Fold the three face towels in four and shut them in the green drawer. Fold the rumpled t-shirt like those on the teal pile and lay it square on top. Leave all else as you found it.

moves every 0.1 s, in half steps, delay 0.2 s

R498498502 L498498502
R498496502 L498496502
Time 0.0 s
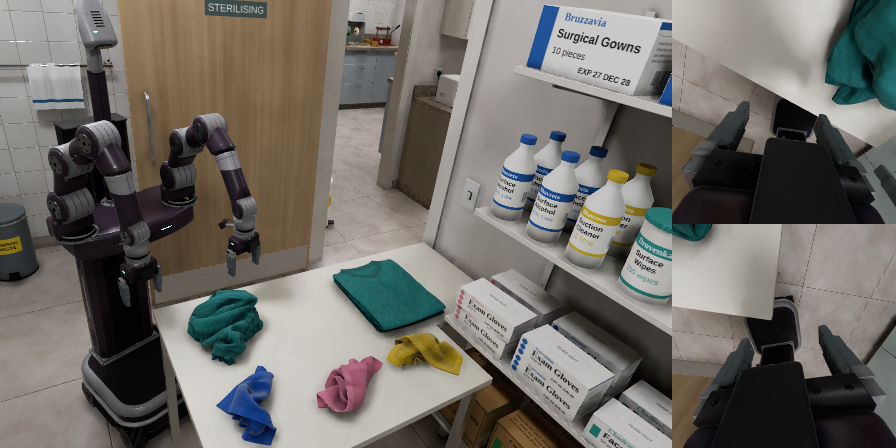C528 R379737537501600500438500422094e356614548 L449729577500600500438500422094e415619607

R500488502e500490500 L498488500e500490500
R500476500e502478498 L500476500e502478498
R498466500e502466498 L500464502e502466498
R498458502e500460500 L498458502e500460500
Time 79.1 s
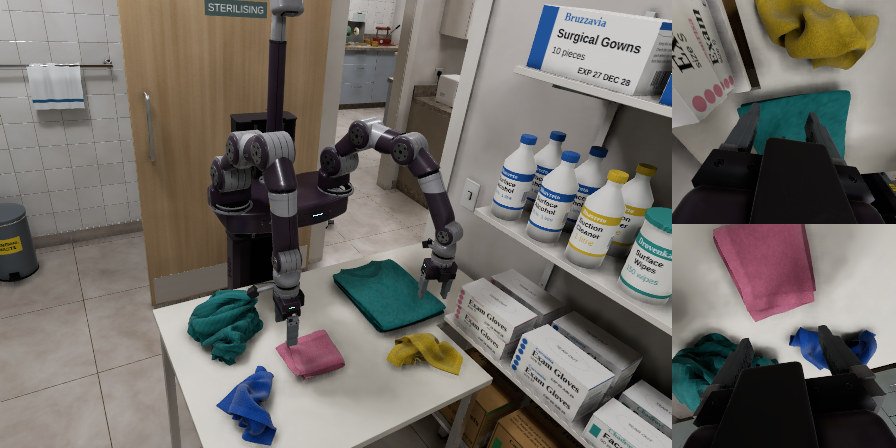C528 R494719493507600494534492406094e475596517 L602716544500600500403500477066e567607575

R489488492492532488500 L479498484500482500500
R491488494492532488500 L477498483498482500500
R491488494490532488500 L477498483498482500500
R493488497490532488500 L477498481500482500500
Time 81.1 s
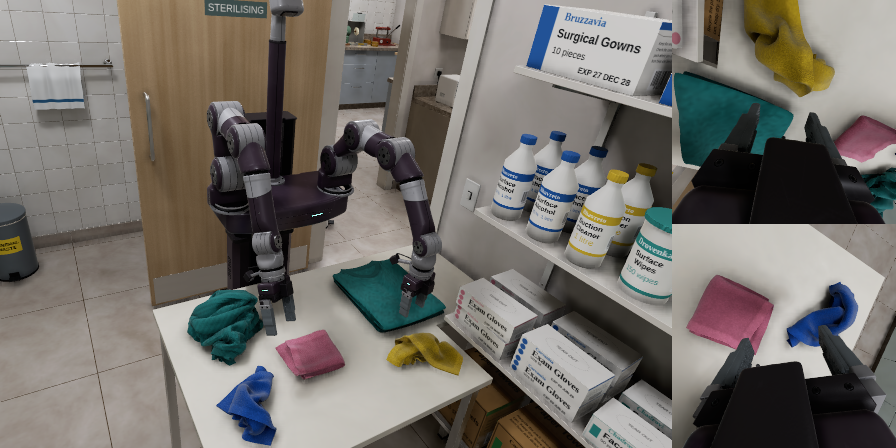C528 R491711489526589462460475412094e455603545 L585717527500600500427500431066e558609566

hold
hold
L498498502
R496498499
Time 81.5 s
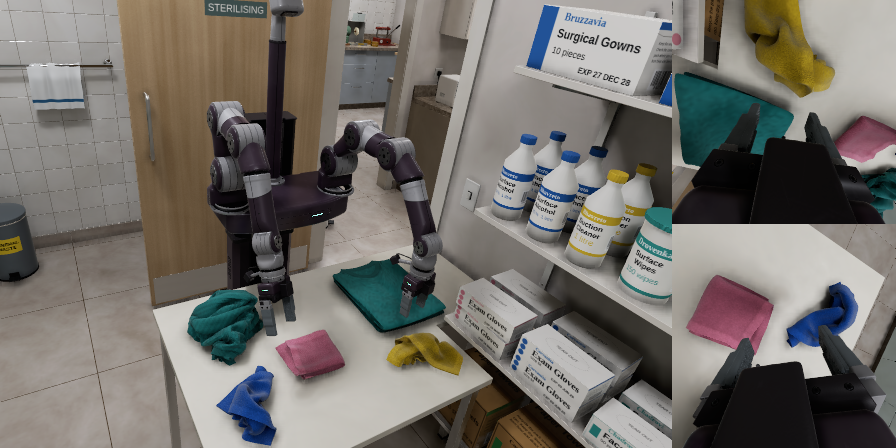C528 R491711489526589462460475412094e455603545 L586717527500600500427500431066e558609566

R489500496497502504500
R476504487495506507500
R461506478490508510500
R453504467484510511500e504498476 Le500504500
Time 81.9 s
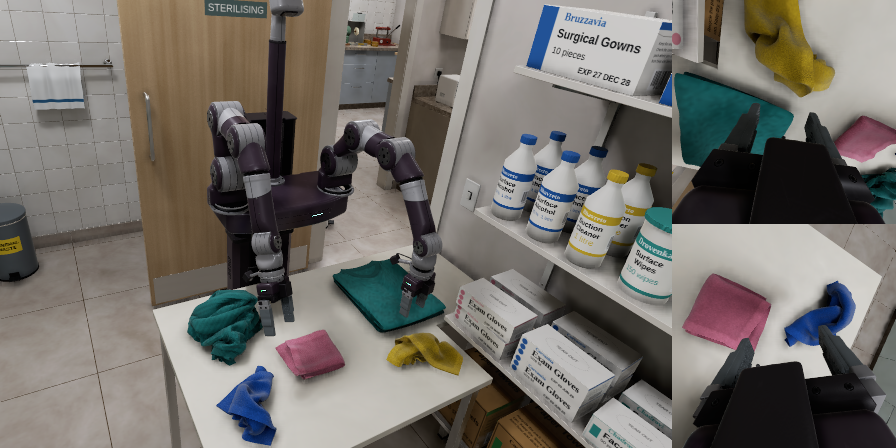C528 R489712487523589460459472413094e456603544 L585717527500600500427500431066e558609566

R452502463480510510500
R459496456475508503500
R474492456472504497500
R496488465474498485500
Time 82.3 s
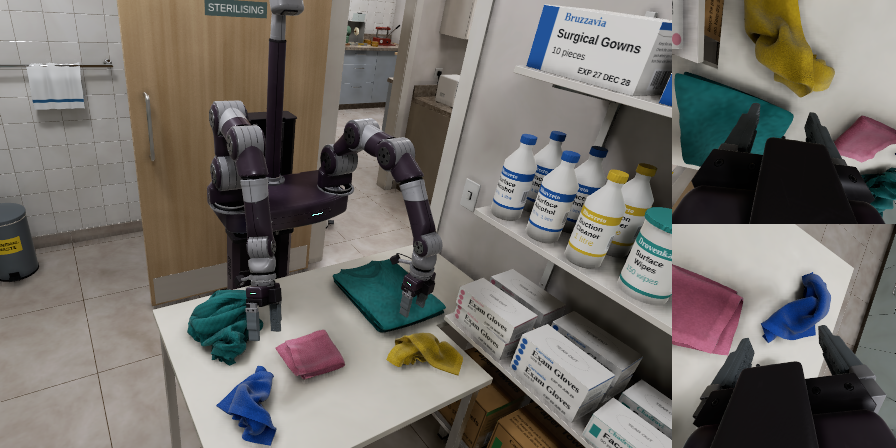C528 R479712478514584447455458421094e455605541 L586717527500600500427500431066e558609566

R522488480479492472500
R543486496485482461500
R562482518492474454500
R571478542501470449500
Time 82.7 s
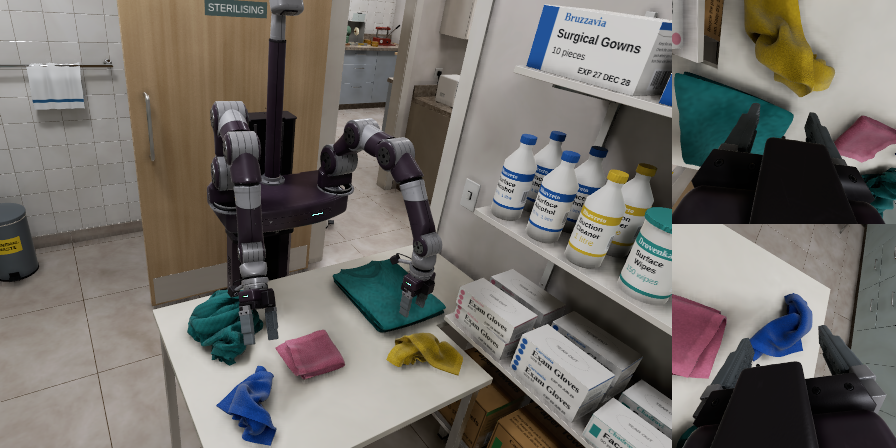C528 R483710473532570436452454426094e453607538 L585717527500600500427500431066e558609566

R570472562510468447500
R564470573518470448500
R555466573521472451500
R540468567522478457500
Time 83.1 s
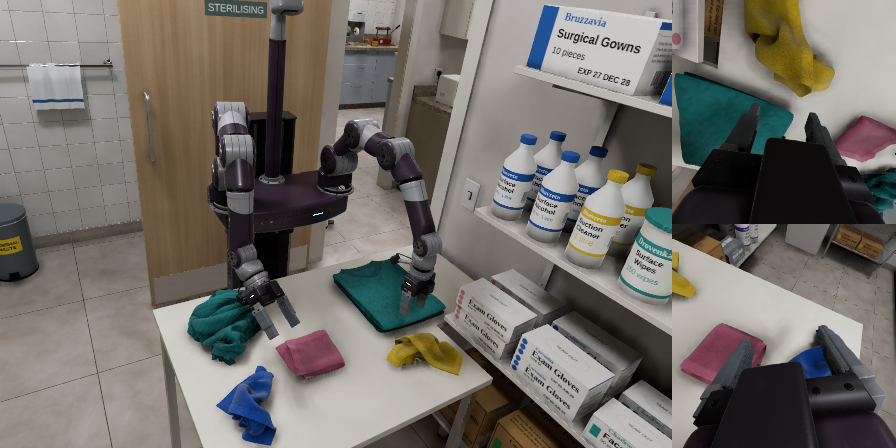C528 R498705484568554451456477413094e451608535 L585717527500600500427500431066e558609566

R527472554520482467500
R515478537514488478500
R507488520506494489500
hold
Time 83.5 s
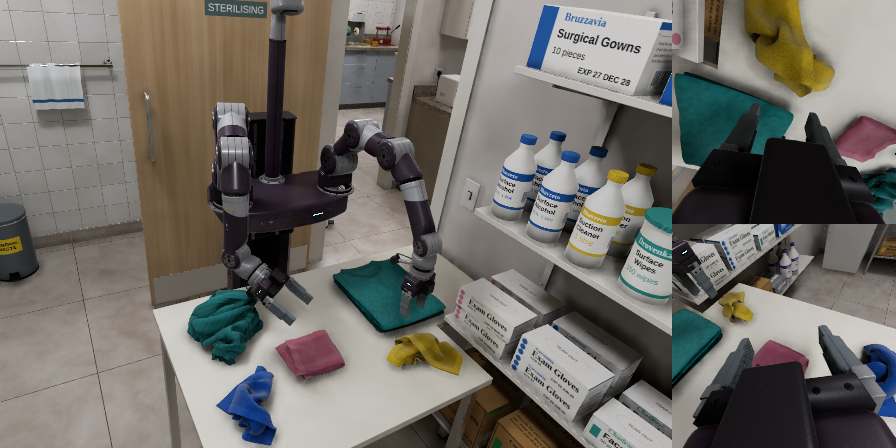C528 R504699495585542467464499407094e450609532 L585717527500600500427500431066e558609566

hold
hold
L498500500500498500500
R500498502 L493502493500492500500
L485506483500486500500
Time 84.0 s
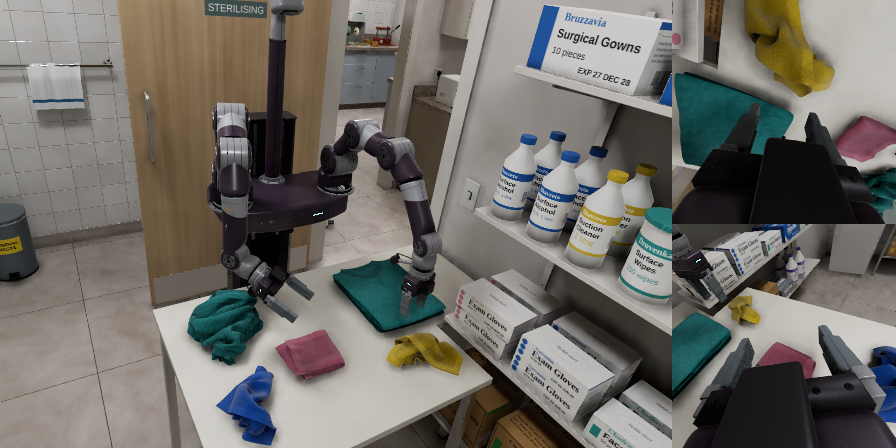C528 R505699496586541468465500406094e450609532 L585717527500600500427500431066e558609566

L479510474500478500500
L474514467500472500500
L472516462500470500500
L472520464498470500500
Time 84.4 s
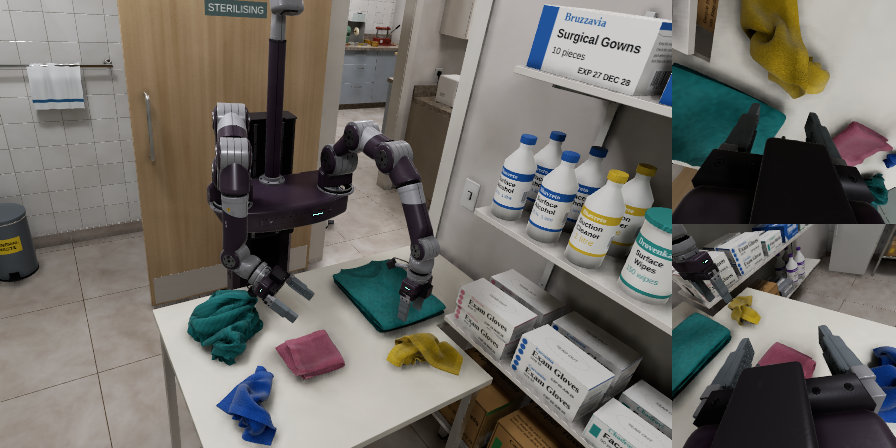C528 R505699496586541468465500406094e450609532 L583719524500600501435500424066e557611564

L476524465498470500500
L480528466498470500500
L482534468500470500500
L484534468500470500500
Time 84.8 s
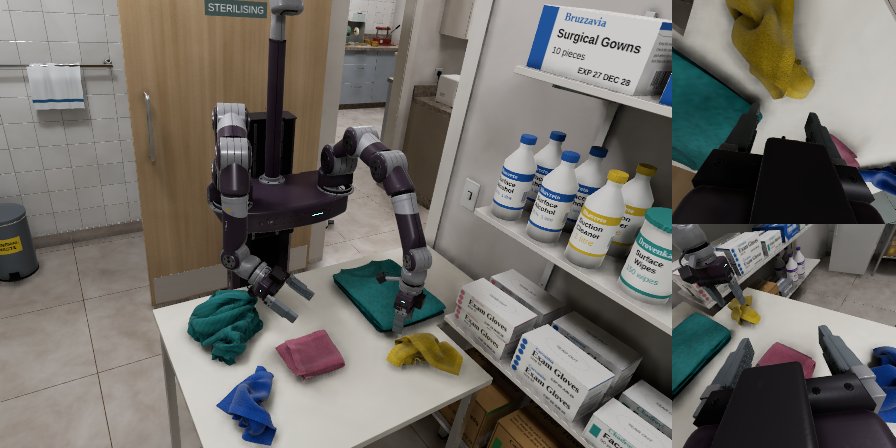C528 R505699496586541468465500406094e450609532 L577724515500600501454500411066e554617558

L484528475498476500500
L489518484498484500500
L495508493
hold
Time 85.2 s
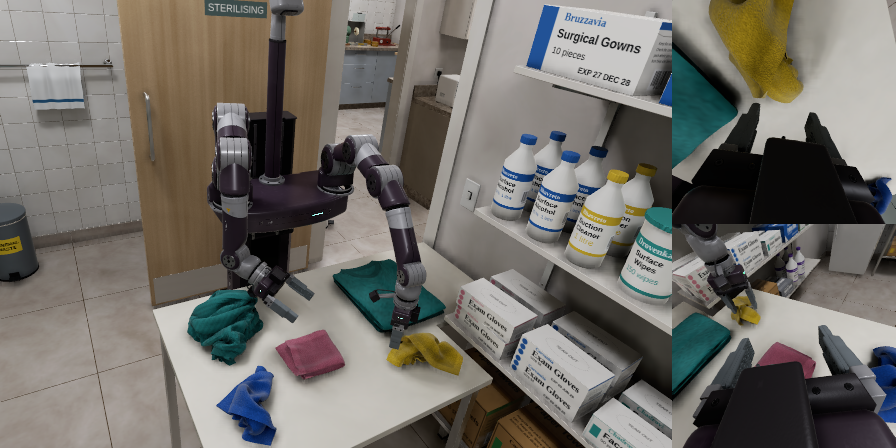C528 R505699496586541468465500406094e450609532 L573732508500600501475501403066e551627554

L500498502
hold
L500500502
L498508502
L496518499
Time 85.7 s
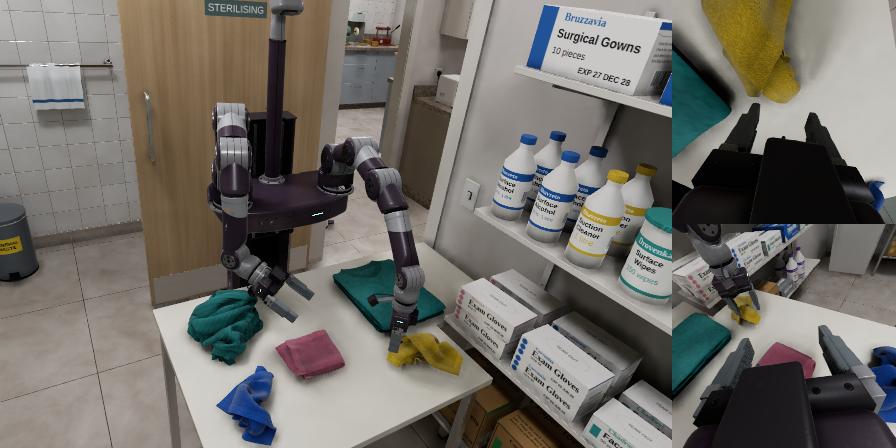C528 R505699496586541468465500406094e450609532 L573732507500600500477500403066e551628553

L496528497
L494536499
L494538497
L494538497
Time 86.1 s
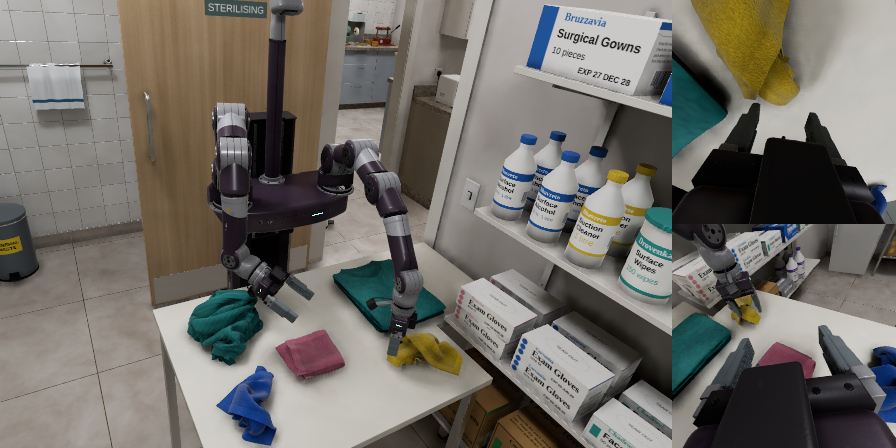C528 R505699496586541468465500406094e450609532 L572736507500600501477500403066e551632553

L494530497
L496520499
L498508502
hold
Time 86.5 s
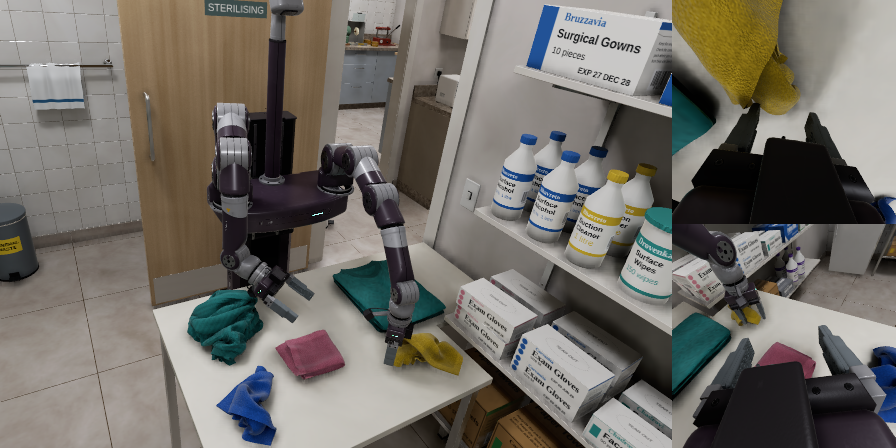C528 R505699496586541468465500406094e450609532 L571745506500600501477501403066e551639552

L500498502498500500500
hold
hold
hold
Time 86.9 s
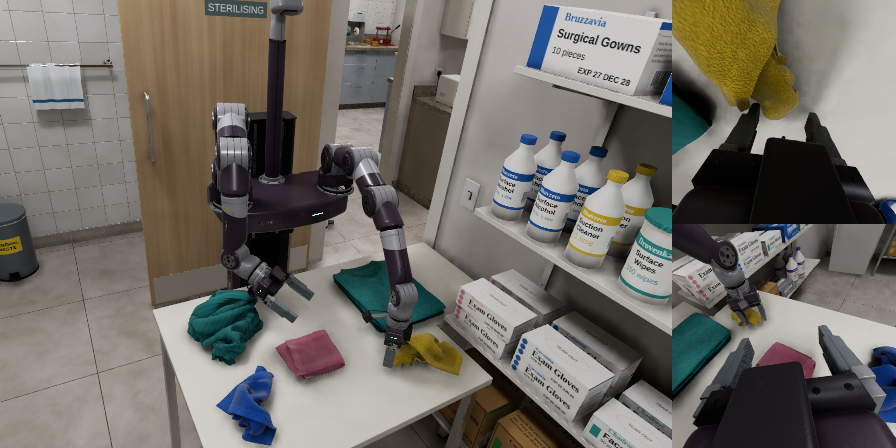C528 R505699496586541468465500406094e450609532 L571746506500600500477500403066e551640552

L500502502
L500508502
L500510500
L500508500
L500508502
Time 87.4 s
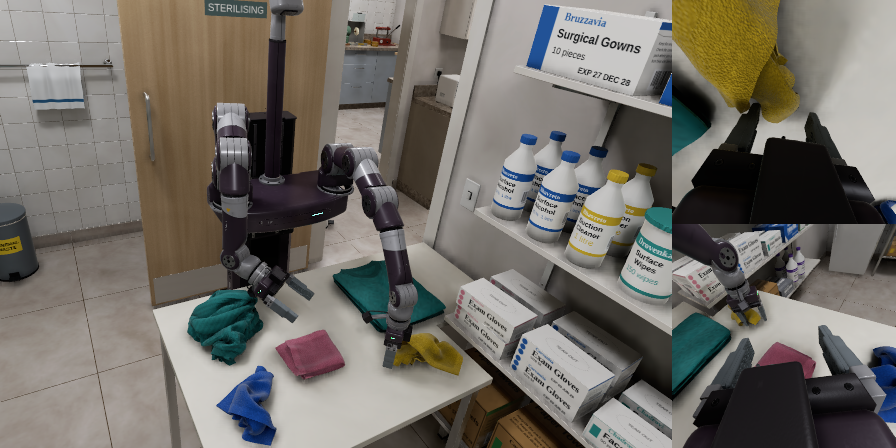C528 R505699496586541468465500406094e450609532 L571747505500600500477500403066e551642552

L500508502
L500508502
L500510502
L500510502
